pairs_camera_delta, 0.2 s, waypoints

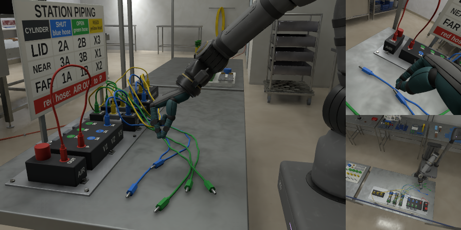R -26 44 709, -7 99 -8, -97 -5 25, 0, tips 11 36 104, 14 44 106, 6 37 58. Base. Camera 357, 0 -95 -31

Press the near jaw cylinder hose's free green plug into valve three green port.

position x=+2 y=-1 z=+0 rotation rx=-0.8 ry=+0.0 rz=+0.0 thumb thumb_x=+2 thumb_y=+1 thumb_z=-1 index index_x=+1 index_y=-2 index_z=-1 middle middle_x=+0 middle_y=+0 middle_z=-1 | base forward=+0 left=+0 turn_left=+0.0
